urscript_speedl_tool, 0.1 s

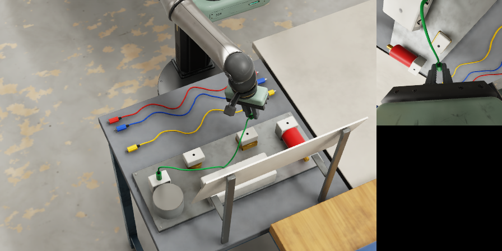R 176 1466 1037, 23 97 4, -89 19 41, 14. Camera 1566, 0 83 56, 100 0 0

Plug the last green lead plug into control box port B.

speedl(in_tool([0.196, -0.034, -0.055, 0.09, 0.93, -0.73]), a=5)
rq_move(255)
